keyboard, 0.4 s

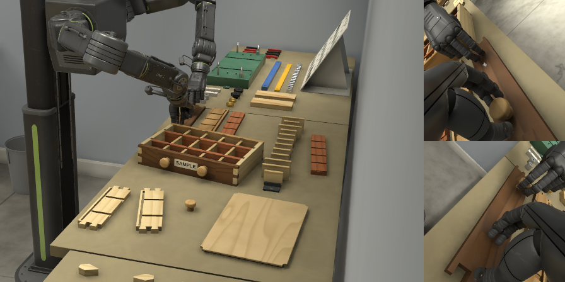R -83 695 1830, -1 100 -6, 23 6 97, 39, tips 13 14 104, 20 65 105, 5 64 105, -8 34 56, -18 33 50. L -40 683 1995, 2 100 1, 24 -2 97, 29, tips 13 -19 104, 21 -60 106, 5 -60 105, -8 -36 51, -18 -33 46. Base. Camera 720, 2 38 93, 100 -4 0

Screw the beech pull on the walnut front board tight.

R> z2 middle 1 0 -1 L> a2 q12 j1 x1 index -1 -1 0 ring 0 1 3 little 0 0 1
